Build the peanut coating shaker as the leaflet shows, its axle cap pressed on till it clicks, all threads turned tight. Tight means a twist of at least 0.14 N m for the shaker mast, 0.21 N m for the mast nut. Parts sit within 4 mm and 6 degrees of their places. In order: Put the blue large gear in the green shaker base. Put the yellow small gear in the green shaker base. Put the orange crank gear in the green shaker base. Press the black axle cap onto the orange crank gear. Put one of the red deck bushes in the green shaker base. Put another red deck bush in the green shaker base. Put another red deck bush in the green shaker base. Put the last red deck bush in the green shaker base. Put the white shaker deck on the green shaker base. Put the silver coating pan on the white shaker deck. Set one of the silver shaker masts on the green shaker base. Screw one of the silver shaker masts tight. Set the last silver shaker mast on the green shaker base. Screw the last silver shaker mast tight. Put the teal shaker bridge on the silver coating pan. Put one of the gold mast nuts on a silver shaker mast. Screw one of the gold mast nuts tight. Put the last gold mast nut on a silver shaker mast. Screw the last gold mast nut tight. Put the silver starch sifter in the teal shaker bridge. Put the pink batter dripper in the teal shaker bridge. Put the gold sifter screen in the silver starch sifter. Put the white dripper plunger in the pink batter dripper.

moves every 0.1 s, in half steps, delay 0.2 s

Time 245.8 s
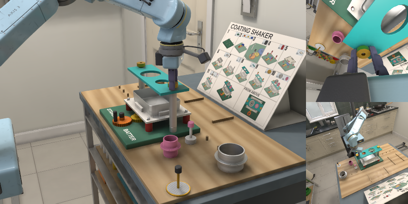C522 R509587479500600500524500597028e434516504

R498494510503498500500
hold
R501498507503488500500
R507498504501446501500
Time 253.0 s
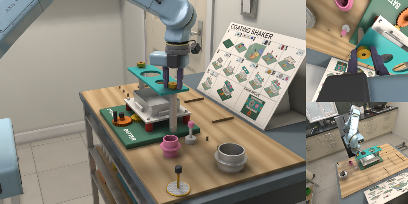C522 R513587481500600500415500552029e438506489

R484492501501614499500
R483492505500616497500
R486492508500606497500
R490492510501562499500
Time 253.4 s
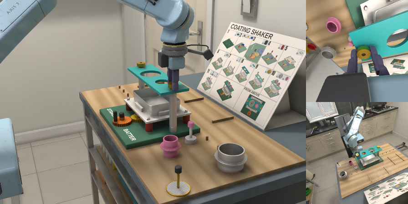C522 R510587480499600500485500599029e436511497

hold
hold
R497492508501498499510
hold
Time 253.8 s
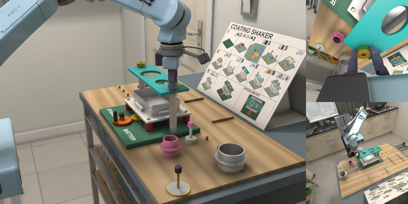C522 R509587480500600500524500597028e434516504

R498492510
hold
hold
R504500507501468501500
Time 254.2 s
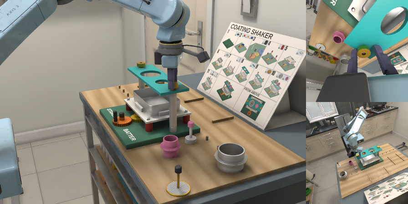C522 R509586480500600500524500597039e433515504

R511500503501422501500
R517500503501390501500
R518500507501384501500
R515502510501380501500
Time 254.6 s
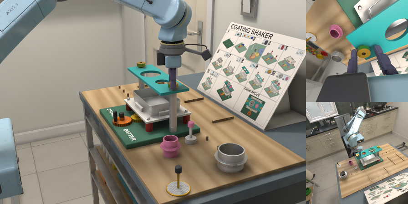C522 R510586479500600500488500599039e434512500

R514502514501380501500
R510500516499384501500
R508500517499384501500e510486470
R504500516500382500500
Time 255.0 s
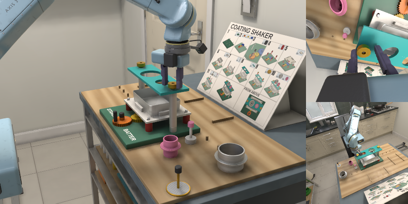C522 R513586482500600501416500555039e437506490

R501502516499384501500
R496500516499384501500
R493500515500386503500
R490500513501386501500
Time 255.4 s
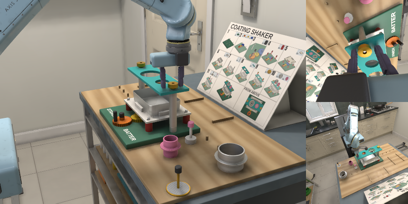C522 R514586485500600500404500471039e439503483

R487500510500386500500
R484502507500384500500
R484502504499386501500
R483500500499384501500
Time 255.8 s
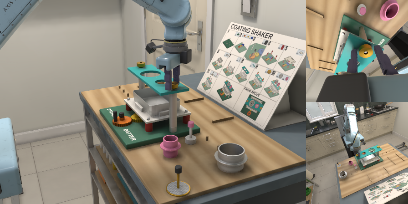C522 R511586488500600501460501408039e440499476

R483498497500384500500
R483500491500384500500
R486502489500386500500
R487502487500384500500
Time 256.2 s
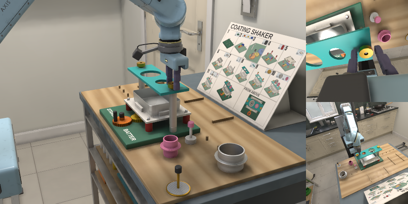C522 R508586488500600500544500410039e440496468

R490500484500386500500
R495500483500388500500
R497500483500388500500
R503500483499390501500
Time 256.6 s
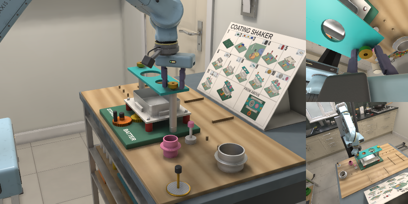C522 R505586485501600500597500476039e441494459

R506500483499390501500
R509502486501390501500
R510502487501388501500
R513502490500392500500
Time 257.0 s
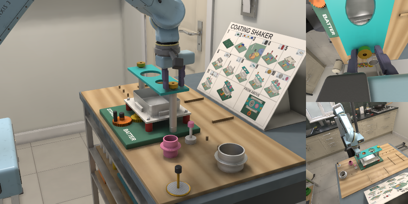C522 R506586482500600500583500555039e443494451

R516500496500394500500
R514500500500404500500
R508502500500444500500
R503500500500480500500
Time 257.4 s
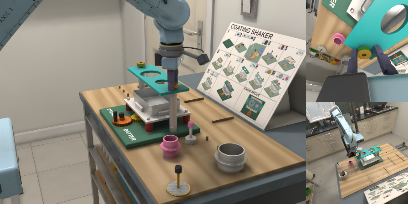C522 R509586480500600500518500598039e447497443

hold
hold
R500500503501502501461
hold
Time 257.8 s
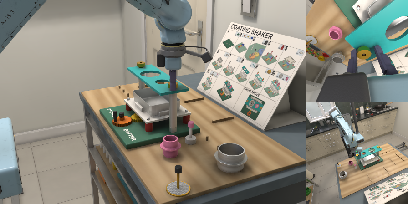C522 R510586480501600500501500600039e449499441

R500500500500500500500
hold
hold
hold
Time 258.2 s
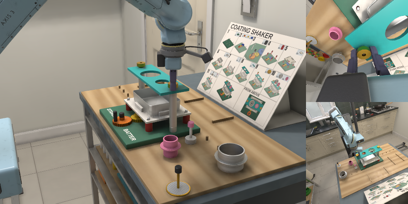C522 R510586480500600501502499600029e449499441

R499500501500510500500
R494500503500548500500
R490500504500586500500
R489500508500604500500
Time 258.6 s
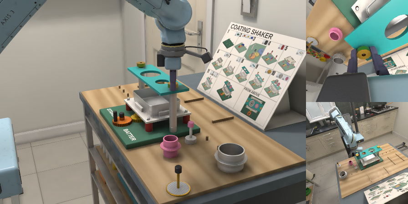C522 R509586480500600501509499600029e449499441

R490500510500610500500
R490500513500612500500
R493498513500608500500
R496498516500610500500
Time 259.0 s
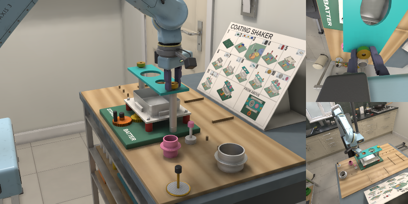C522 R507586482500600501577499564029e445496447

R498498516499612499500
R501498516499610499500
R504498516500610500500
R505498514500612500500e490504547
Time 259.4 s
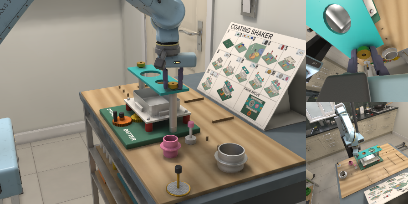C522 R506586484500600501599500487029e443494455

R508496514500612500500
R511496511500612500500
R511496509500612500500
R513496507499610499500
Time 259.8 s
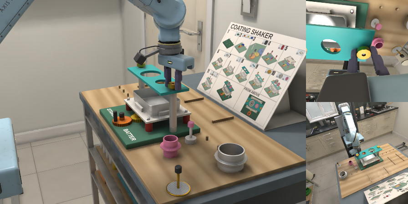C522 R508587487500600501557501418029e441495464

R513496504499610499500
R513496502500610500500
R513494499500612500500
R510494496499610499500
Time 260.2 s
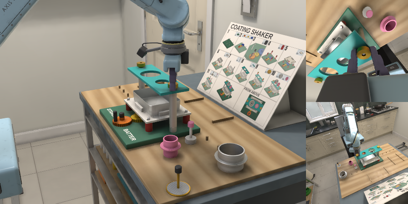C522 R511587487500600501477501403029e440498472

R509494494500610497500
R506494494501610499500
R504494493501612499500
R500494492501614499500
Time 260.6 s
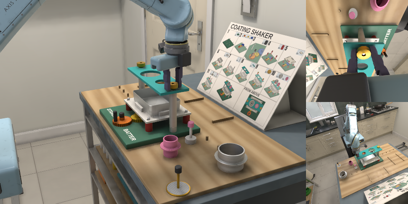C522 R513587485500600500413500450029e440501479

R499492493501610499500
R494492494501610499500
R492492494501612499500
R490492496501612499500
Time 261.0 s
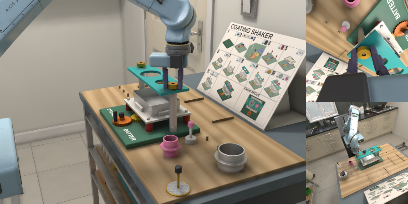C522 R513587482500600500405500531029e439504486

R487492498501612499500
R486492503503612497500
R486490505503610497500e481530549
R484490507501610499500
